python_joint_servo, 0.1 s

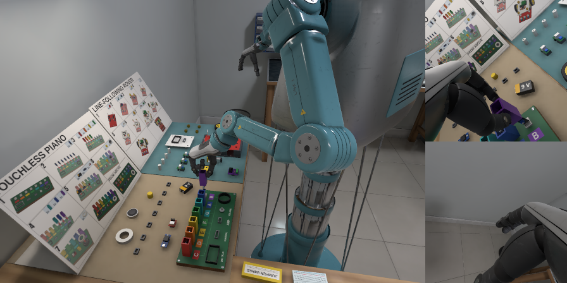R joints 64 36 -78 94 35 -68 64, 543 -165 255, 0 0 -100, 100 0 0, 96, tips 15 -12 123, 21 106 124, 4 106 125. L joints -45 19 6 128 -15 -59 61, 200 373 111, 0 0 -100, -75 -66 -1, 8, tips 15 -31 124, 15 -62 125, 7 -45 63. Torso joints 494. Base. Camera -376 774 668, 67 -52 -53, -62 -78 -2
right.servo_j([1.109, 0.632, -1.355, 1.646, 0.608, -1.186, 1.110])
right.gripper.move(0.096)
right.move_thumb(0.015, -0.012, 0.123)
right.move_index(0.021, 0.106, 0.124)
right.move_middle(0.004, 0.106, 0.125)
left.servo_j([-0.792, 0.332, 0.096, 2.235, -0.265, -1.029, 1.060])
left.gripper.move(0.008)
left.move_thumb(0.015, -0.031, 0.124)
left.move_index(0.015, -0.062, 0.125)
left.move_middle(0.007, -0.045, 0.063)
torso.move(0.494)
base.move(0.000, 0.000, 0.000)

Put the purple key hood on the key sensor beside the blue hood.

right.servo_j([1.110, 0.631, -1.355, 1.645, 0.608, -1.186, 1.110])
left.servo_j([-0.796, 0.306, 0.086, 2.211, -0.319, -0.988, 1.075])
left.gripper.move(0.000)
left.move_thumb(0.016, -0.040, 0.121)
left.move_index(0.017, -0.053, 0.122)
